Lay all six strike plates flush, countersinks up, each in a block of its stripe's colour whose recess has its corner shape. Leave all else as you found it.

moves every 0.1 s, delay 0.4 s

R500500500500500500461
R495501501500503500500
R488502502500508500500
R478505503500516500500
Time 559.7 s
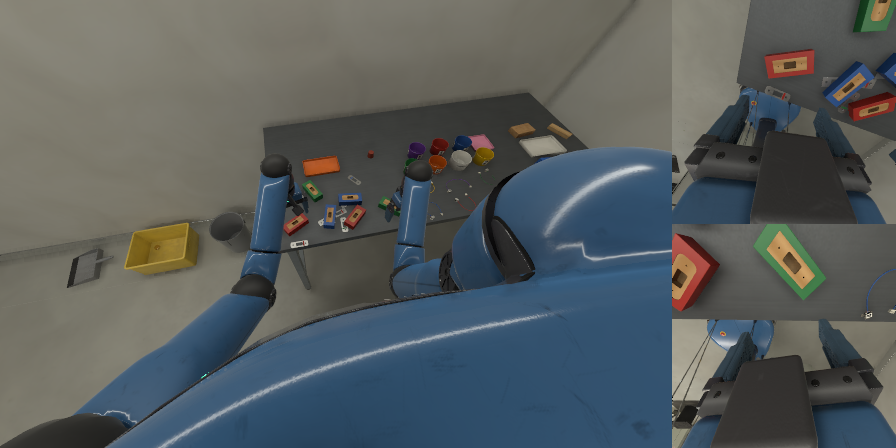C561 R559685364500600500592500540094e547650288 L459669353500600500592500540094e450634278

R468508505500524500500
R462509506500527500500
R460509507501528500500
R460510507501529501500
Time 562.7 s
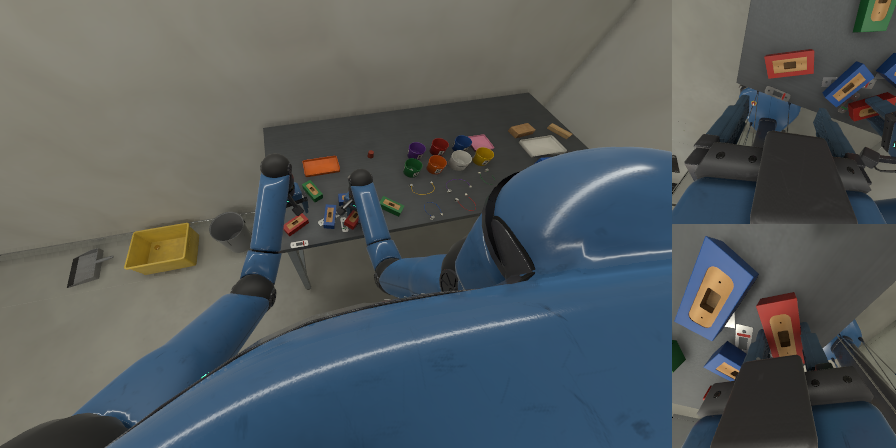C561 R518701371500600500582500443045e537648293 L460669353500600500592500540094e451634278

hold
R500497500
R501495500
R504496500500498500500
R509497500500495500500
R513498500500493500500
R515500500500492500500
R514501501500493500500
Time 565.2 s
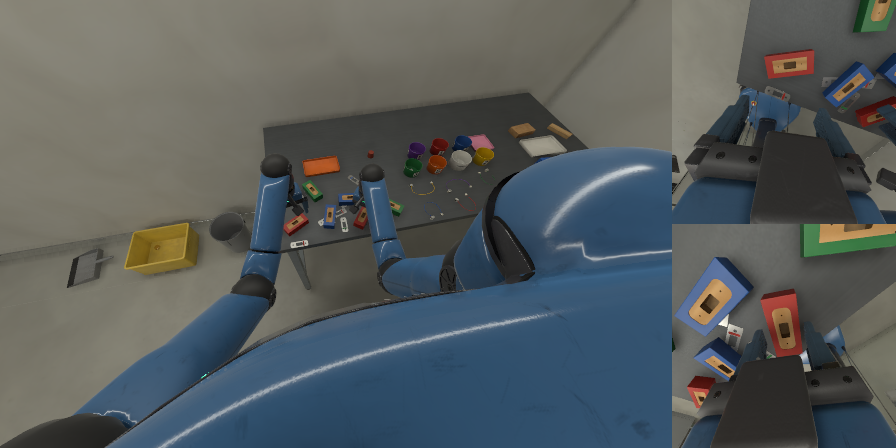C561 R526694371500600501591501458048e539649293 L460669353500600500592500540094e450634278

R471501489500474500500
R479503492500481500500
R487506495500488500500
R495504498
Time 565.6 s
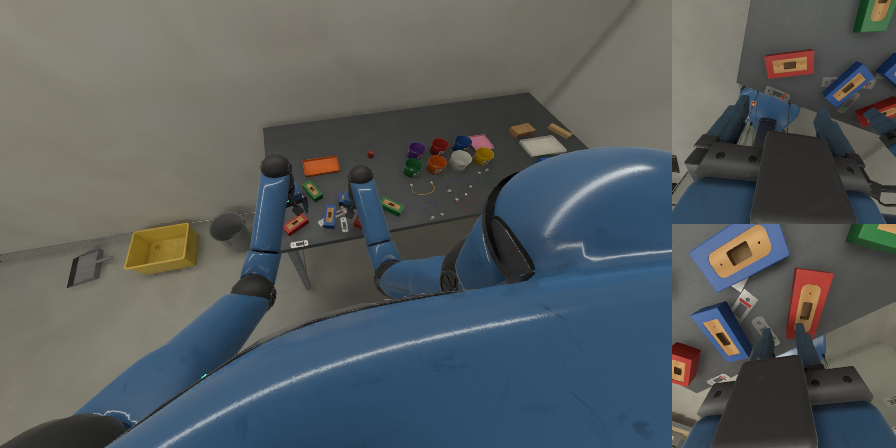C561 R514693366500600500600500494033e536649291 L460669353500600500592500540094e451634278

R499501499
hold
hold
R500508500
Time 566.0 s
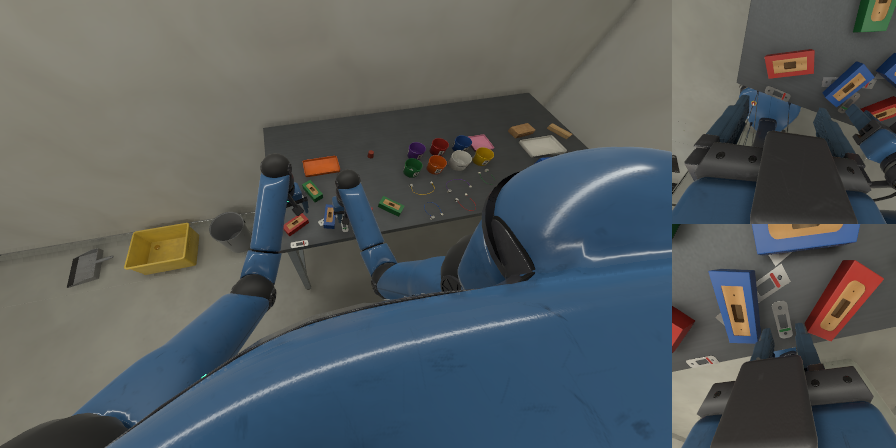C561 R507695364500600500599500515033e535649290 L460669353500600500592500540094e451634278

R500516500
R500518500
R500517500
R500514499
R500509499
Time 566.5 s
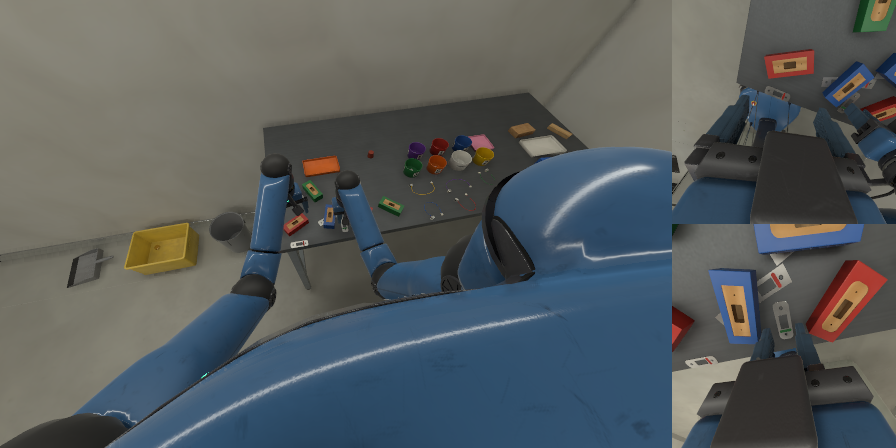C561 R507698364500600500599500515033e535649289 L460669353500600500592500540094e451634278

hold
hold
R500501500500500500497
hold
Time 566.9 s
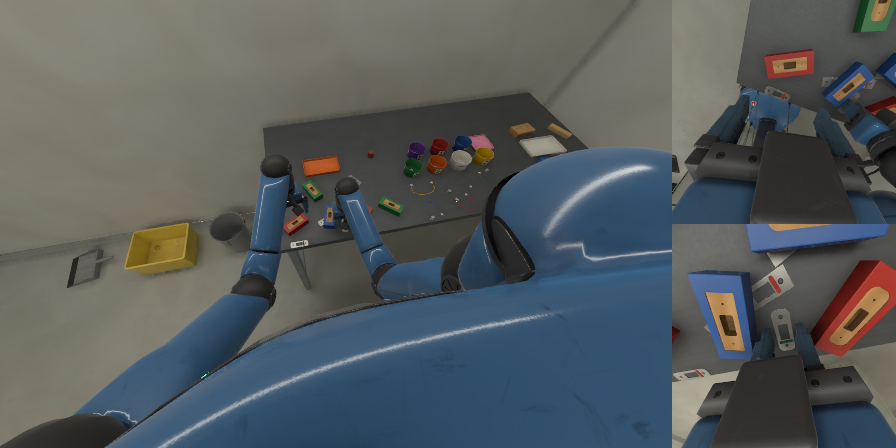C561 R507705364500600500599500515033e535649289 L460669353500600500592500540094e451634278

hold
R500501500500500500497
hold
R500501500500500500497
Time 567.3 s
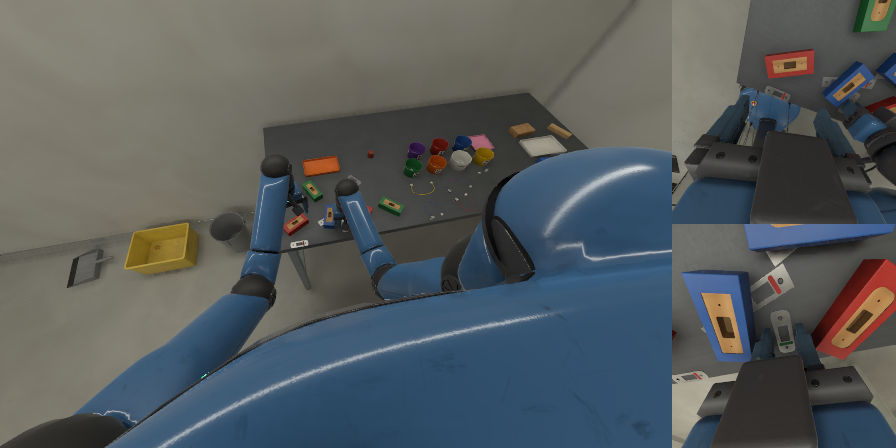C561 R507705364500600500599500515030e535649289 L460669353500600500592500540094e450634278

hold
R500501500500500500497
hold
hold
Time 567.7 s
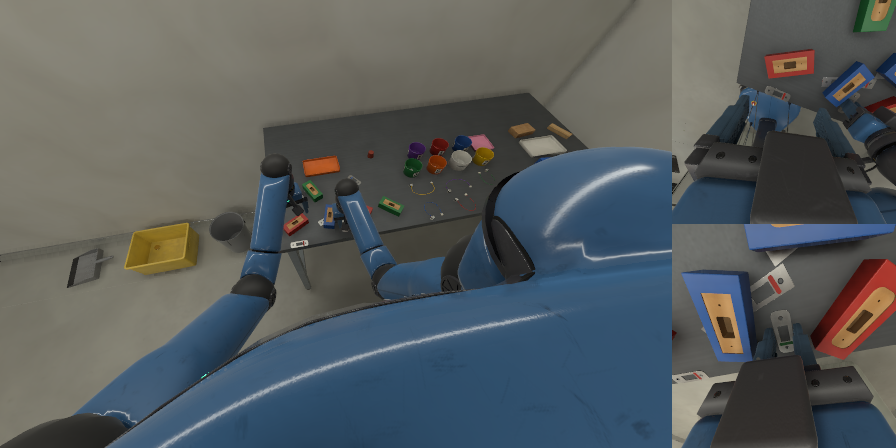C561 R507705364500600500599500515025e535649289 L460669353500600500592500540094e451634278

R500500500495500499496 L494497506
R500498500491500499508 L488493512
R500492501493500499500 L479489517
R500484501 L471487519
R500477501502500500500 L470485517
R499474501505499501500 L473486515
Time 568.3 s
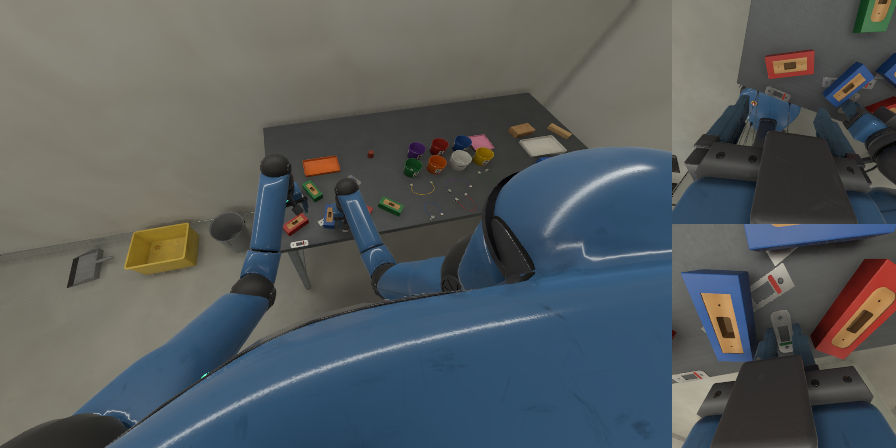C561 R507705364501600493599500515024e533648293 L457667356500600500592500540094e449633280

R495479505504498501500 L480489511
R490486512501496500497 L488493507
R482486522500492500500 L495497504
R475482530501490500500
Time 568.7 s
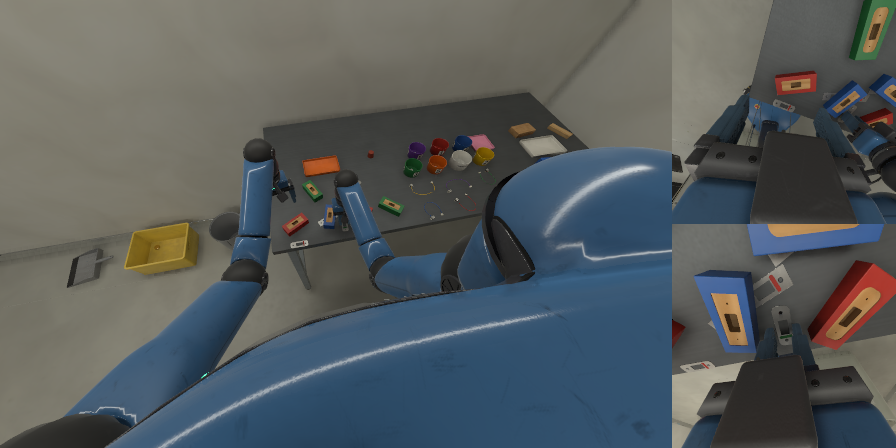C561 R507697364501600494599500515023e534648292 L446662362500600500592500540094e444627287

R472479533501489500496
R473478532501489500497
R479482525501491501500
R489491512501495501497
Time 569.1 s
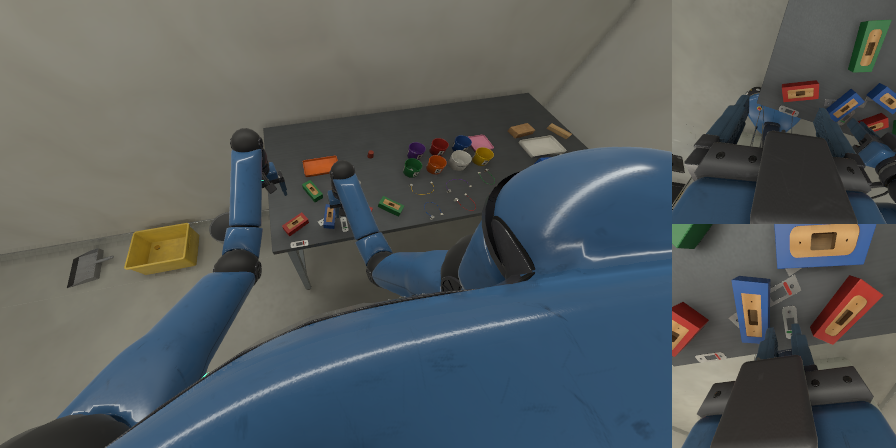C561 R501690372501600496597500524022e528644303 L441659366500600500592500540094e443625290

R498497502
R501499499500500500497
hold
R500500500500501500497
